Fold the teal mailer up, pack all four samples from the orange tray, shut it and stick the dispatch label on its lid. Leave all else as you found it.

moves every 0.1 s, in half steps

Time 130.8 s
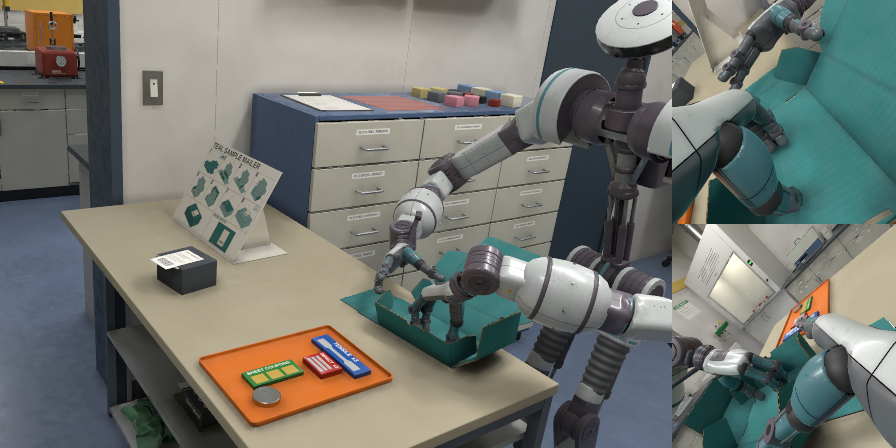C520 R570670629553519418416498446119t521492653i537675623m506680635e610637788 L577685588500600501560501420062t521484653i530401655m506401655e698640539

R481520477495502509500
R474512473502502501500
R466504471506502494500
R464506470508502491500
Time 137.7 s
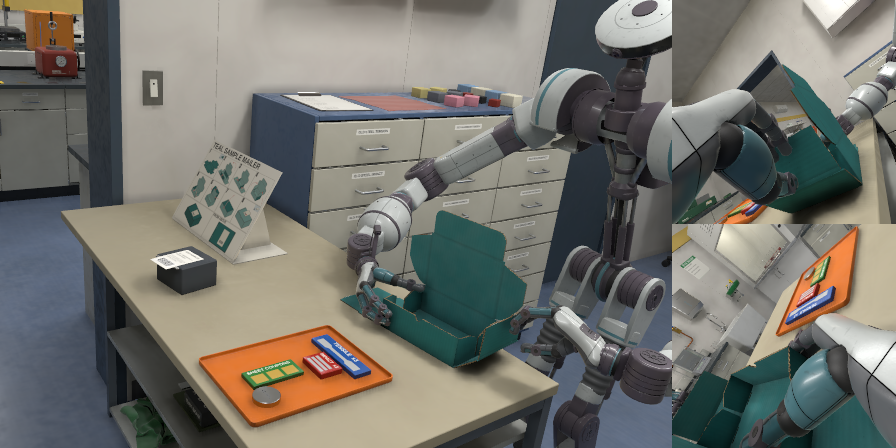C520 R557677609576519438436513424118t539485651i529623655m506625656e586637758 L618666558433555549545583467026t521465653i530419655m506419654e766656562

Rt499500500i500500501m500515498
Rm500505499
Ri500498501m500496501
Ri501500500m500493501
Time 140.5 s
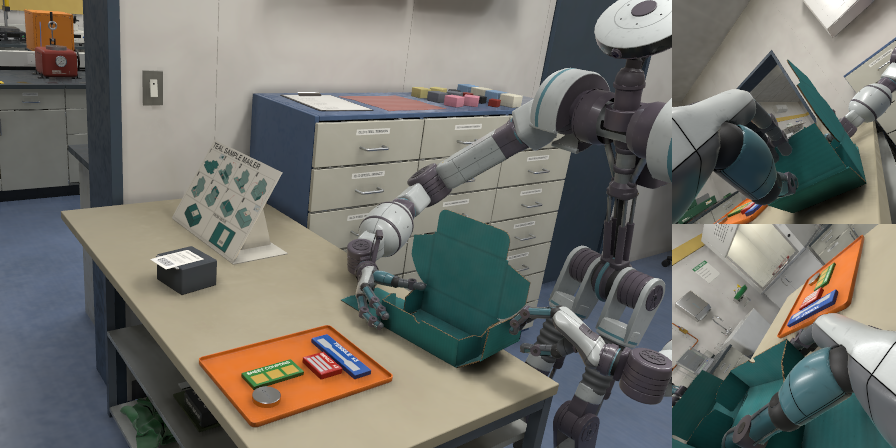C520 R557680609575520437435505424119t557483648i530632652m505645652e589641757 L618666557433556549545583467026t521465653i530419655m506419654e766656562

Ri500491503
Ri499494502
Ri499502499
hold
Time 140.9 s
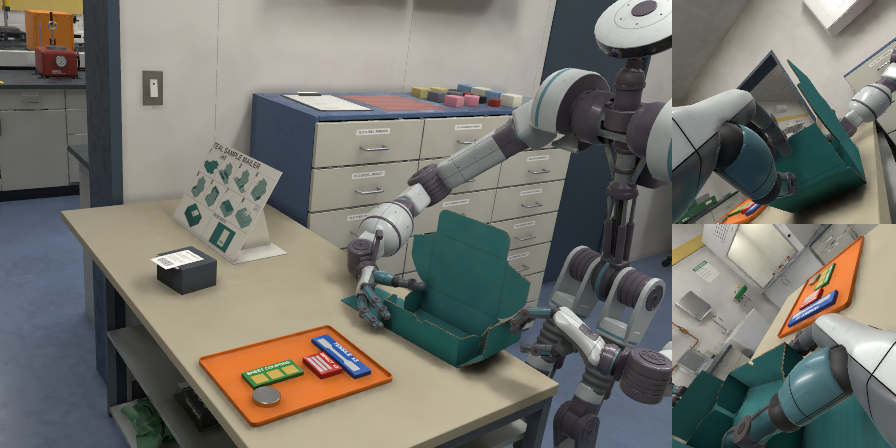C520 R557680609575520437435505424119t557484648i529629654m505645652e589641757 L618666558433556549545583467026t521465653i530419655m506419654e766656562

R505506503
R509508505495500504500i501509496
R509508505i501508497
Ri502504499
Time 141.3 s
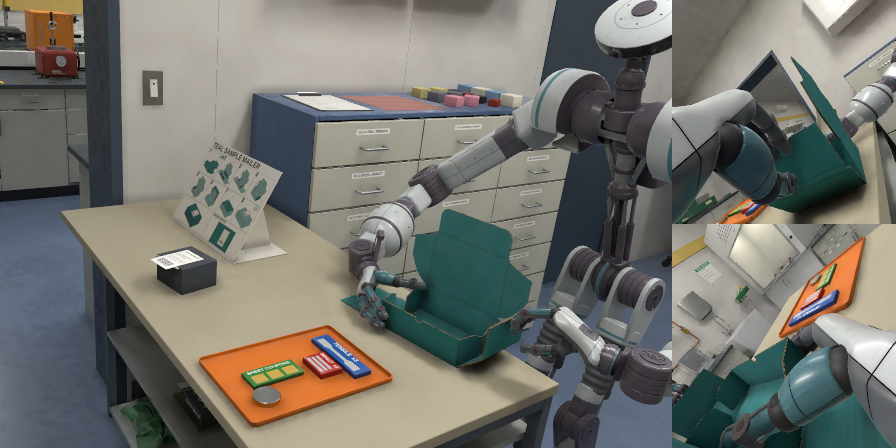C520 R558680610575520437435503424119t559485648i530640649m505645652e590641758 L618666557433556549545583467026t521465653i530419655m506419654e766656562

Ri501495502
Ri501491504
Ri500492503
hold
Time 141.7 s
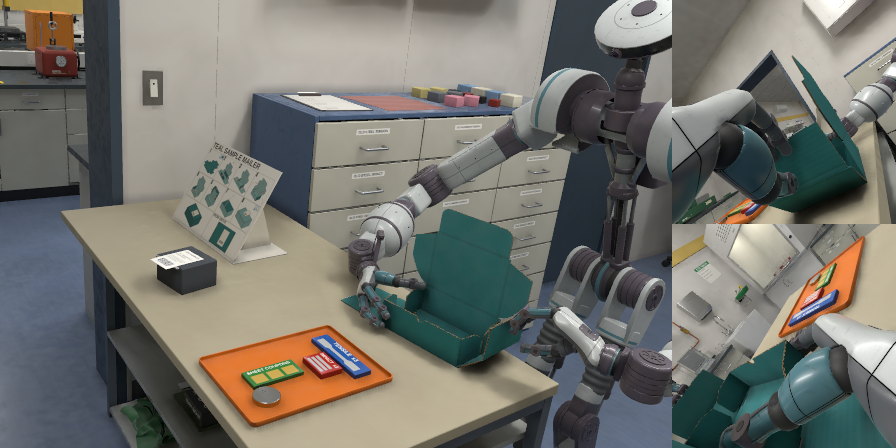C520 R557680610575520437435504424119t559484647i531633652m505645652e590641758 L618666557433556549545583467026t521465653i530419655m506419654e766656562

hold
R503508502 L499504502
R503510502494500506500 L504516509500498500500
R503512502492500509500 L509526519500496500500
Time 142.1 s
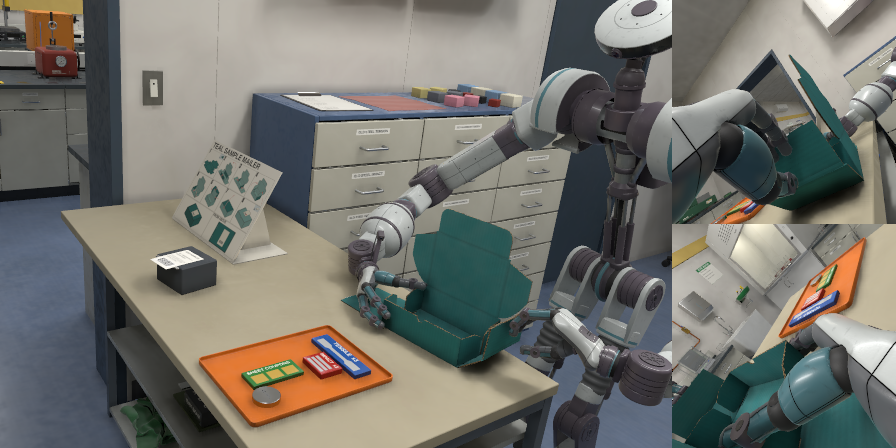C520 R557680610575520437435502424119t561485647i530632653m505645652e591641758 L619669559433556549545583468026t521465653i530419655m506419654e766657563

R505512503 L505524526
L497516528
Ri499504498 L483502529500504500500
Ri497504498 L471490529500508500500e476500486
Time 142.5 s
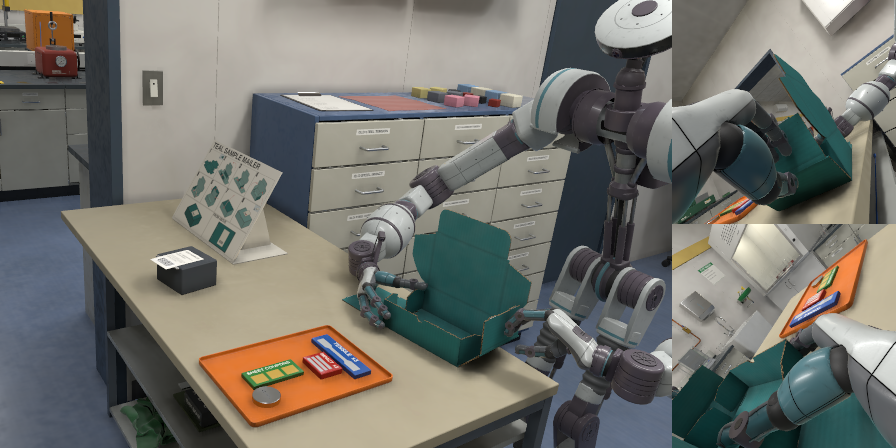C520 R558680610575521437435501424119t562485647i530633652m505645652e591642758 L617670565433555549545583467026t521465653i530419654m506419654e766659567

Ri497502499 L464484530500508500500
Ri497494502 L464490530501508498500
Ri499492503 L466494531501508498500
Ri502492503 L467494529498508499500
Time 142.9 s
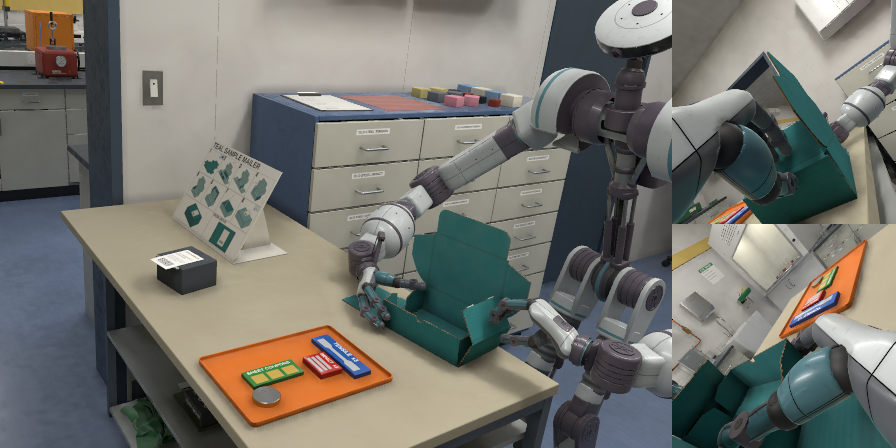C520 R557680610575521437435501424119t562485647i527630653m505645652e591642758 L610668572437556554543583465026t521465653i530419654m506419654e759660564

Ri504491503 L468496530496508495500
Ri505493503 L470498527490508489500
Ri504495502 L472500523480510479500e474460434
Ri502501500 L477500519474508473500e475442416
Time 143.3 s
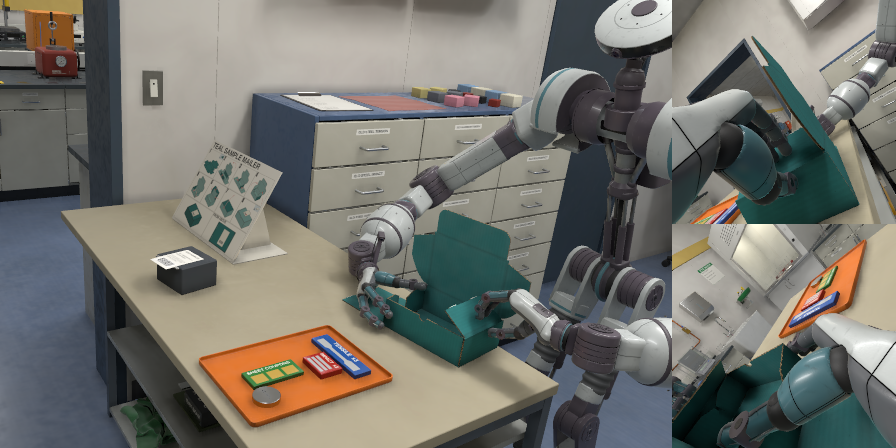C520 R557680610575521437435501424119t562485647i532625655m505645652e591642758 L604669577447568551549573453026t521465653i530419655m506419654e753657556

L487502511474506473500
Ri494509496 L494506506480504479500
Ri491509496 L496504502488500488500
Ri490508496
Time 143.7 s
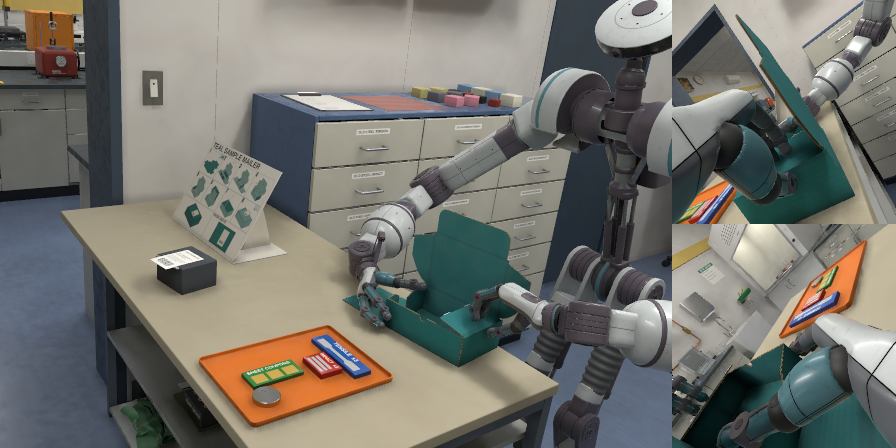C520 R558680610575521437435501424119t562485647i525630653m505645652e591642758 L603669578457580543557560444026t521465653i530419655m506418654e749647544

Ri496508496 L500502500500500500500
Ri504506498
Ri507504499 Lm500501500
L499504502498502499500t500497500i500502500m500503500
